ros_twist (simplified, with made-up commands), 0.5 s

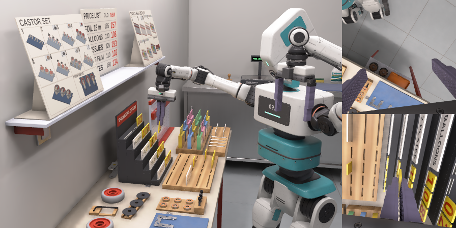R 524 -365 255, 5 -9 -100, 77 -63 9, 4. L 330 300 444, 0 0 -100, 0 100 0, 128. Base. Camera 1277 1258 807, -43 -86 -27, -89 45 -1

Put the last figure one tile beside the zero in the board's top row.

right_twist: {linear: {x: 0.150, y: -0.133, z: 0.036}, angular: {x: -0.05, y: -0.04, z: 0.00}}
right_gripper: {position: 0.000}
left_twist: {linear: {x: 0.000, y: 0.000, z: 0.000}, angular: {x: 0.00, y: 0.00, z: 0.00}}
left_gripper: {position: 0.128}
cmd_vel: {linear: {x: 0.000, y: 0.000}, angular: {z: 0.000}}
